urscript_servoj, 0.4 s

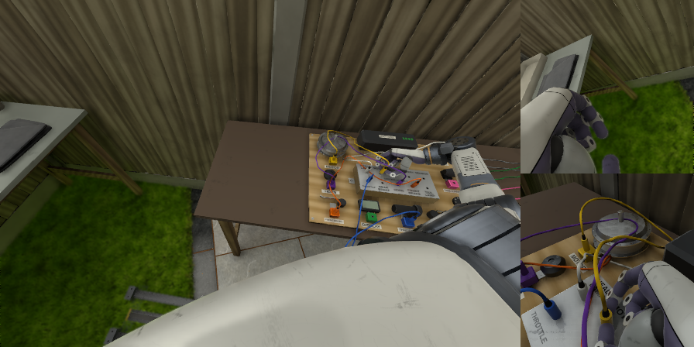R joints -3 56 21 43 105 -88 -50, 348 -611 864, -10 63 -77, 99 13 -3, 1, tips 17 35 106, 20 58 108, 7 45 62, -10 44 56, -22 42 51. L joints -19 63 51 125 73 -92 12, 390 469 1137, 0 0 -100, -100 1 0, 10, tips 17 -29 107, 18 -65 108, 6 -43 74, -10 -40 66, -21 -40 59. Torso joints 773. Base. Head -22 55. Camera 117 -27 1474, 53 -22 -82, -38 -93 0
servoj([-0.0524, 0.9850, 0.3711, 0.7526, 1.8342, -1.5384, -0.8747]) # right
rq_move(251) # right
set_thumb([0.017, 0.035, 0.106]) # right
set_index([0.020, 0.058, 0.108]) # right
set_middle([0.007, 0.045, 0.062]) # right
set_ring([-0.010, 0.044, 0.056]) # right
set_little([-0.022, 0.042, 0.051]) # right
servoj([-0.3253, 1.0948, 0.8886, 2.1774, 1.2808, -1.6065, 0.2103]) # left
rq_move(229) # left
set_thumb([0.017, -0.029, 0.107]) # left
set_index([0.018, -0.065, 0.108]) # left
set_middle([0.006, -0.043, 0.074]) # left
set_ring([-0.010, -0.040, 0.066]) # left
set_little([-0.021, -0.040, 0.059]) # left
set_torso([0.773])
set_base([0.000, 0.000, 0.0000])
set_head([-0.3871, 0.9589])

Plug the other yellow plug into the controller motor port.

servoj([-0.0309, 0.9808, 0.3566, 0.7226, 1.8255, -1.5404, -0.8943]) # right
rq_move(255) # right
set_thumb([0.020, 0.053, 0.096]) # right
set_index([0.023, 0.039, 0.094]) # right
set_middle([0.007, 0.045, 0.063]) # right
set_ring([-0.010, 0.044, 0.055]) # right
set_little([-0.021, 0.042, 0.051]) # right
servoj([-0.3245, 1.0969, 0.8876, 2.1803, 1.2810, -1.6070, 0.2146]) # left
rq_move(228) # left
set_index([0.017, -0.064, 0.108]) # left
set_base([0.000, 0.000, 0.0001])
